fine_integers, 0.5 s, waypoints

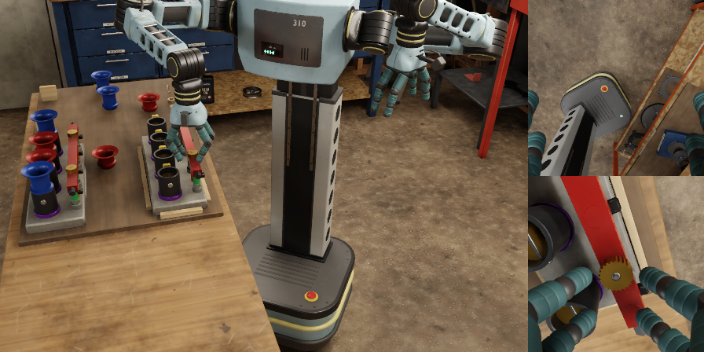R 516 -104 984, 6 2 -100, -28 96 0, 34, tips 19 -25 131, 19 25 131, -19 24 131, -19 -24 131. L 355 353 1132, 0 0 -100, 87 -50 0, 112, tips 19 66 131, 19 -66 131, -19 -66 131, -19 66 131. Base. Camera 1593 489 1702, -79 -30 -54, -35 93 1
51565,-10373,98431,-4270,30453,170,3425,1875,-2534,13124,1857,2511,13092,-1857,2367,13068,-1857,-2357,13052,35513,35347,113214,27158,15717,-12,11170,1857,6610,13104,1857,-6606,13105,-1857,-6606,13105,-1857,6614,13102,0,0,0

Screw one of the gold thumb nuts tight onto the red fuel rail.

49841,-9093,98410,-22048,21632,773,3410,1874,-2603,13121,1857,2499,13085,-1857,2378,13086,-1857,-2474,13117,35524,35333,113219,27167,15721,-13,11170,1857,6610,13104,1857,-6606,13105,-1857,-6606,13105,-1857,6614,13102,11,25,1
